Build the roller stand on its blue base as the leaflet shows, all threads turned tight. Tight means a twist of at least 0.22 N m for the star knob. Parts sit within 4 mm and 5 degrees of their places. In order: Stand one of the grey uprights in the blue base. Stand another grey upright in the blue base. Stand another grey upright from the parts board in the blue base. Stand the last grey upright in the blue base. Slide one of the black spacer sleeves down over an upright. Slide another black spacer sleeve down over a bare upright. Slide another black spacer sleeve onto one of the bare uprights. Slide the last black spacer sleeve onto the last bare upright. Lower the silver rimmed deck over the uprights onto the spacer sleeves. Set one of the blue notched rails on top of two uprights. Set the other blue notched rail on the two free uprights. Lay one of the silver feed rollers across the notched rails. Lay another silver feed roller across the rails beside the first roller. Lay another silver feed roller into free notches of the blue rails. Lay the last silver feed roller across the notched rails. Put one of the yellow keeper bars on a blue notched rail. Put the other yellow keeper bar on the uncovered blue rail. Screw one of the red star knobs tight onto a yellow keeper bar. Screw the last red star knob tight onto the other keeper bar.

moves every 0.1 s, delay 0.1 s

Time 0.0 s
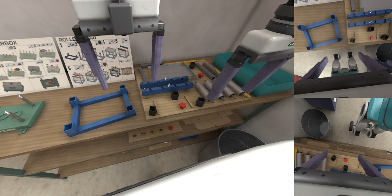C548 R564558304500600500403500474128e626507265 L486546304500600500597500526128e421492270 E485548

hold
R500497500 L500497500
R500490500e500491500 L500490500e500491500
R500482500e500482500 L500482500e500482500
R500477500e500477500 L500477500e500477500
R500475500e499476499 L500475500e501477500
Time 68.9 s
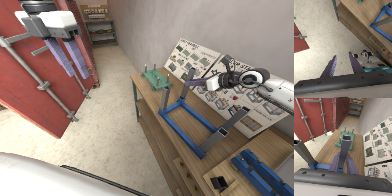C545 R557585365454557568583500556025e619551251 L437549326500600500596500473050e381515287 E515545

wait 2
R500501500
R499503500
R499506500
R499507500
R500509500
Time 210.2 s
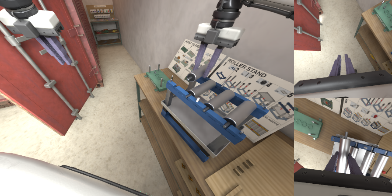C545 R555560346500600500560500420039e579505275 L411549351493595529600507504016e375521281 E515545

R483510500500506501500
R493506500500503500500
R497503500500502500500
R499501500
hold
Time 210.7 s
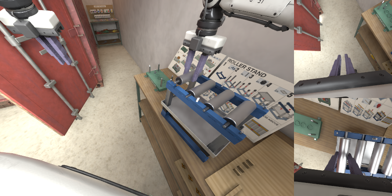C545 R547565346500600500552500415039e575507277 L411549351493595529600507504016e374521281 E515545

hold
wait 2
R500500500
R501503500
R501505499
R501506499500499500500
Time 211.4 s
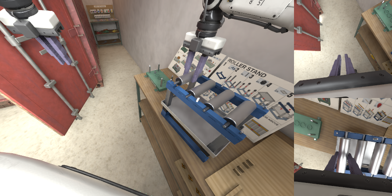C545 R548566346500600500552500415039e575507277 L411549351493595529600506504016e375521281 E515545

R501506500
R500506500
R500506500
R500506500
R500505500
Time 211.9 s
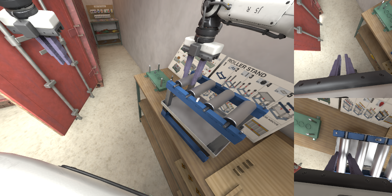C545 R548570346500600500553500415039e577509277 L411549351493595529600506504016e375521281 E515545

R500503500
hold
hold
R500502500500500500514
hold
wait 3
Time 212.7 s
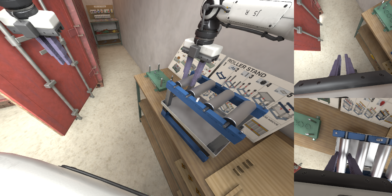C545 R548571346500600500553500415047e577510278 L411549351493595529600506504016e375521281 E515545

hold
R500496500
R500489500
R500480500
R500472499
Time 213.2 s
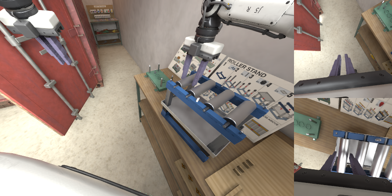C545 R548569346500600500553500415053e577509277 L411549351493595529600507504016e374521281 E515545

R499472500
R499478500
R500486500
hold
hold
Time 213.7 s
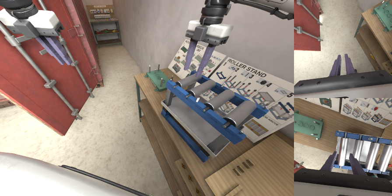C545 R548557346500600500553500415053e573505277 L411549351493595529600507504016e375521281 E515545

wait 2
B499500499
B493500491
B481500477
R501499498 L501499499 B467501461
B456502447
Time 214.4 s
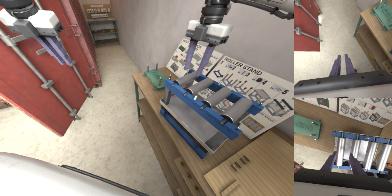C545 R548558346500600500553500415053e572505276 L411549351493596528600506504016e375520280 E515545

R501498497 L501498498 B448503438
B444503433
L500500500 B444504433
B448503437
B455503446
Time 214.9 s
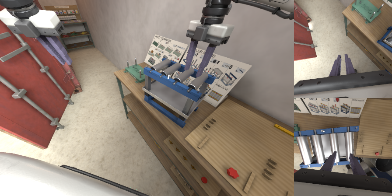C545 R548557346500600500553500415053e573505277 L412549351492596529600507504016e375520281 E515545

B466502458
L499501501 B478501473
R499501503 B492500488
R499501503 L499501501 B502500492
R499502502 B508500484
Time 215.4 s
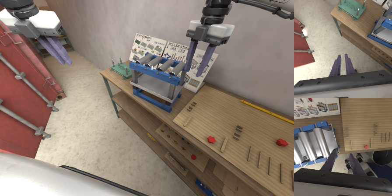C545 R548557346500600501553501415053e573505277 L411548351492595529600507504016e375521282 E515545

B512499471
R502500499 B516499459
L502500501 B519499448
L502501502 B522499439
R501500500 B525498432
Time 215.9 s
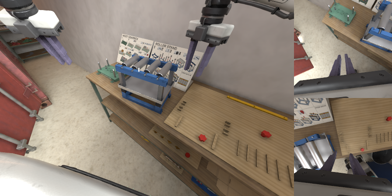C545 R548557346500600500553500415053e573505277 L411549351493595529600506504016e375521281 E515545

B527498428
B528498425
B528498424
R500500500 B528498425
B527498428
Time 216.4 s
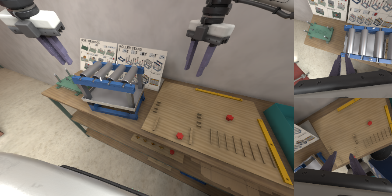C545 R548557346500600500553500415053e573505276 L412549351493596529600506504016e375520281 E515545

B525499434
B521499442
B518499451
L499499499 B514499461
R499500500 L499499499 B510500473
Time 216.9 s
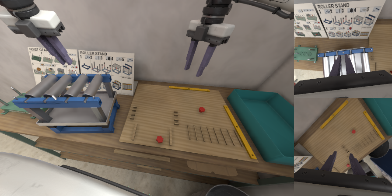C545 R548557346500600500553500415053e573505277 L412549351492596528600507504016e375520281 E515545

R498500500 B506500485
R497499499 L497500498
hold
hold
hold
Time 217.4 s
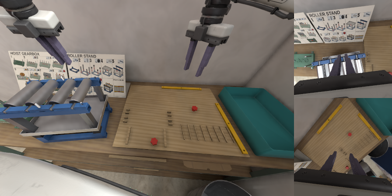C545 R548557346500600500553500415053e572505277 L411549351492596529600507504016e375521281 E515545

hold
R506505498500498500484
R513512496500496500500
R525522492500492500500
R535530489500488500500
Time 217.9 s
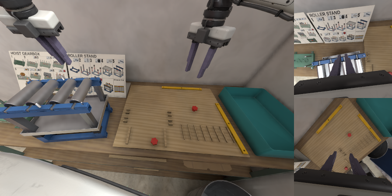C545 R551560346500600500556500417053e576505276 L411549351493595529600506504016e375521281 E515545

R541535487500485500500
R543538486499484500500
R545538485499483500500
R545538485500483500500
R545537485500483500500
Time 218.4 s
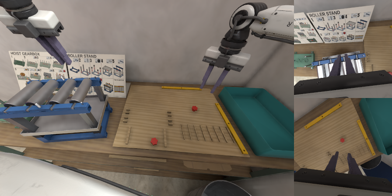C545 R573579338500600500576500436037e598513268 L411549351493595529600506504016e374521281 E515545

R545537485500483500500
R545537486500483500500
R545537486500483500500
R545537486500483500500
R544537486500483500500e515516485
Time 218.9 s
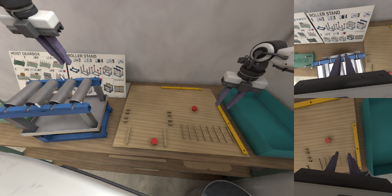C545 R597599330500600500593500463037e614523258 L411549351493595529600506504016e374521281 E515545

R540535487500484500500
R533531489500487500500
R522523493500491499500
R512515497500494499500
R505508499500496500500
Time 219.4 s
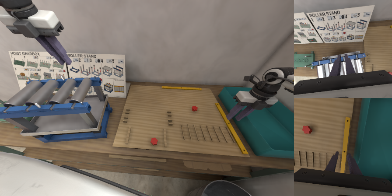C545 R616617324500600500599500489037e619532251 L411549351493595529600507504016e374521281 E515545

R501504499
hold
R500500500
hold
hold
R500504501501500500500
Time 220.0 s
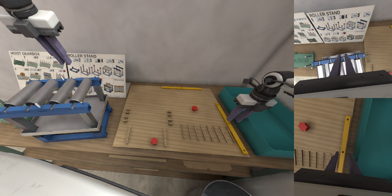C545 R618619324500600500600500492037e620533251 L411549351493595529600506504016e375521281 E515545

R500510502
R500516502
R499518502
R500517501
R500513500
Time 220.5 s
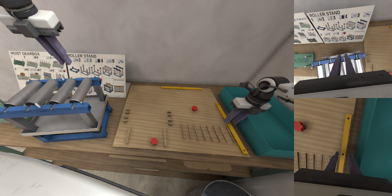C545 R618626325500600500600500492037e619536252 L411549351493595529600507504016e374521281 E515545

R500508500
R500504500500500499463
hold
hold
hold
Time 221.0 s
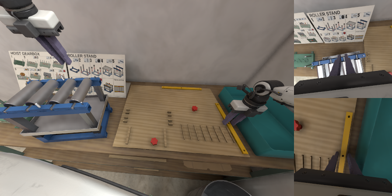C545 R618629325501600500600499492036e618538253 L411549351493595529600506504016e375521281 E515545

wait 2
R500499500
R500493500
R500486500
R499478501
R497473501500499500500
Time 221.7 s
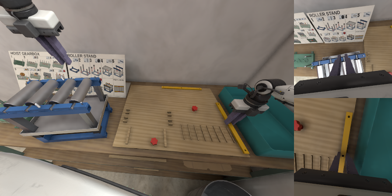C545 R618627324501600500600499492022e619537253 L411549351493595529600507504016e374521281 E515545

R489467502500496500500
R478462502500494500500
R469457504500493500500e496478502
R463454505500492501500e493476505
R460454505500492501500
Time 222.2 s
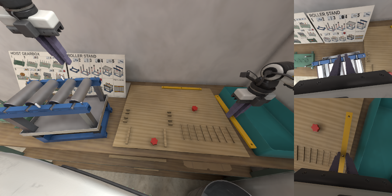C545 R609609326501600501600499500022e618528252 L411549351492595529600507504016e374521281 E515545

R460454504500492500500
R460454504500492500500
R461453505500492500500
R461453505500491500500
R461453505500491500500
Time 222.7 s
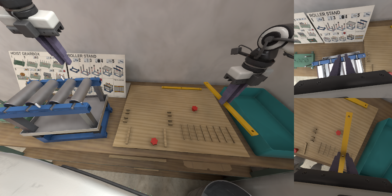C545 R588584328500600501599499516022e612516257 L411549351492595529600507504016e374521281 E515545

R461454504500492500500
R462454504500492501500
R464455505500492501500e473478511
R468459504500493500500e473479509
R476470502e478485507
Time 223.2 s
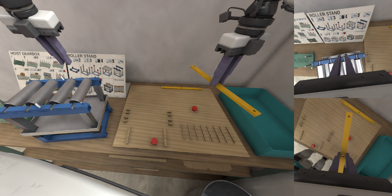C545 R567559331500600500595500532022e599505264 L411549351492595529600507504016e374521281 E515545

R485482502501498500500
R494491501
hold
R500499500
hold
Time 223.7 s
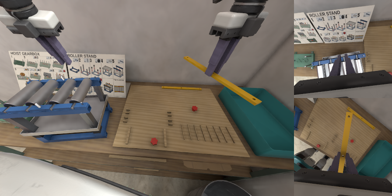C545 R559550331500600501593500536022e592501266 L411549351493595529600507504016e374521281 E515545

hold
B500500505
B500500513
B500500522
L498500499 B500500531
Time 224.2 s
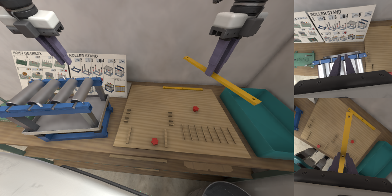C545 R559550332500600501593500536022e592501266 L411549351492595529600507504016e374521281 E515545

B500500539
R499498500 B500500547
R499498500500499500500 B500500554
B500500561
R499499500 L499500499 B500500566
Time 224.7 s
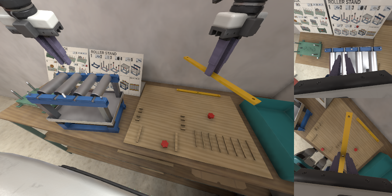C545 R559550332500600501593500536022e592501266 L411549351493595529600507504016e374521280 E515545

B500500571
L499500499 B500500575
B500500578
R499498499 B500500580
B500500581
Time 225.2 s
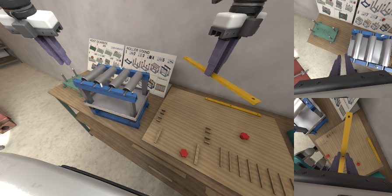C545 R559550332500600501593500537022e592501266 L411549350493595529600506504016e374521280 E515545

B500500580
B500500579
B500500577
B500500574
B500500570
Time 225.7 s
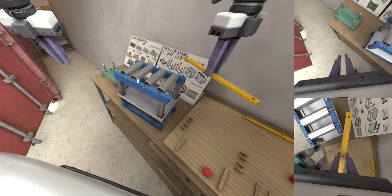C545 R559550332500600501593500537022e592501266 L411549350493595529600506504016e374521280 E515545

B500500564
B500500558
B500500552
L501500500 B500500545
R501499500 B500500536
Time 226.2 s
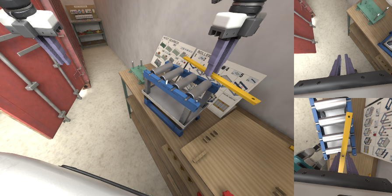C545 R559550332500600501593500537022e592501266 L411549351493595529600506504016e374521280 E515545

B500500527
R502499499 B500500519
L501500501 B500500510
R501498499500501500500
hold
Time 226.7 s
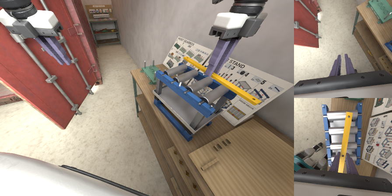C545 R559550332500600501593500537022e592501266 L411549351493595529600506504016e374521280 E515545

hold
hold
hold
R493501501500499500500
R484504502500497500500
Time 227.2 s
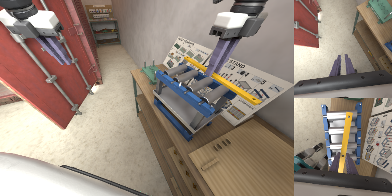C545 R559550331500600501593500536022e592501266 L411549351493595529600507504016e374521281 E515545

R469508503500494500500
R457510504500491500500
R455510504500490500500
R460509504500491500500
R472507503500494500500
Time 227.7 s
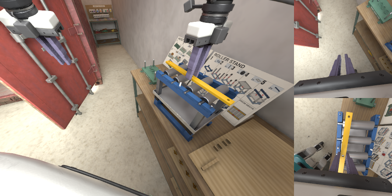C545 R540556333500600500587500549022e583502272 L411549351493595529600507504016e375521281 E515545

R484505502500496501500
R494503501
R499502500
R500501500
hold
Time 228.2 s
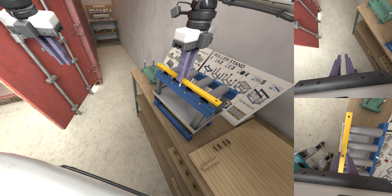C545 R534559334499600500585500553022e578504275 L411549351493595529600507504016e374521281 E515545

hold
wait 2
R500500500500500499500
R500503501
R500506501
R500507500
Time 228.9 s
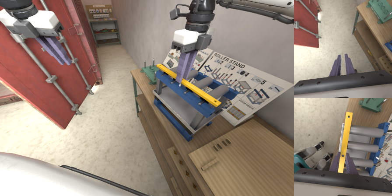C545 R534561335500600500585500553022e578505275 L411549351493595529600506504016e374521281 E515545

R500507500
R500507499
R500508499
R500508500
R500506500
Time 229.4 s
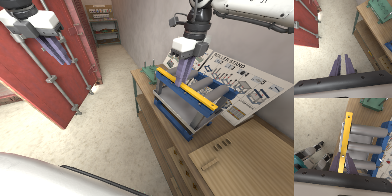C545 R534565335500600500585500553022e579506276 L411549351493595529600506504016e374521281 E515545

R500503500
hold
hold
R500502499500500500513
hold
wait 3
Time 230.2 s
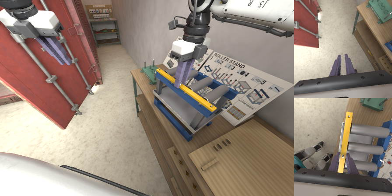C545 R534567335500600500585500553035e580507276 L411549351493595529600507504016e374521281 E515545

hold
R500495500
R500487500
R501481499500501500500
R503481498500502500503
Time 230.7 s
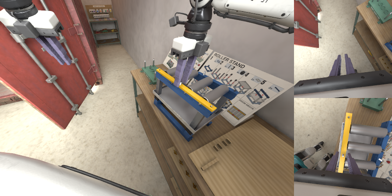C545 R534563335500600500585500553035e579506275 L411549351493595529600506504016e374521281 E515545

R513486491499507500500
R527491482499515501500
R540496473499522501500e541492476
R549500468499526501500e547493468
R552504467498528501500
